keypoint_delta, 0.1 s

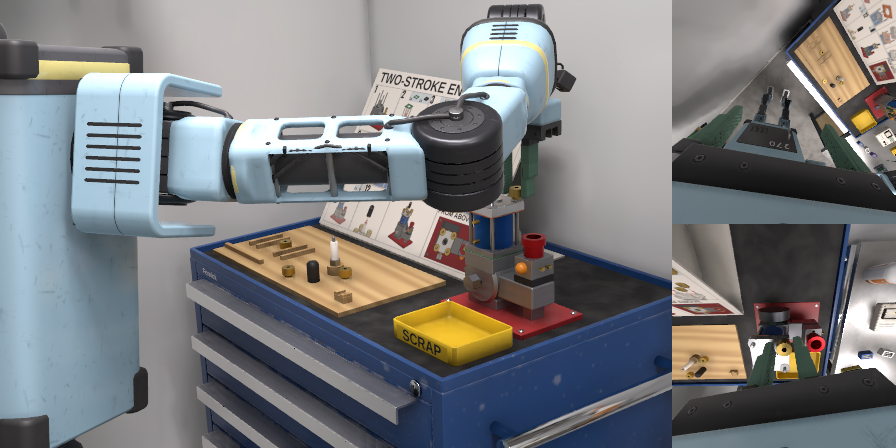R 223 383 1385, 0 100 0, 71 0 -70, 26. L -305 80 1588, 0 100 0, 93 0 -38, 110. Base. Camera 558, -2 29 96, 100 6 0

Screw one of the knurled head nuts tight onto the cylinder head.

R500500500498500498502500502 B500500500
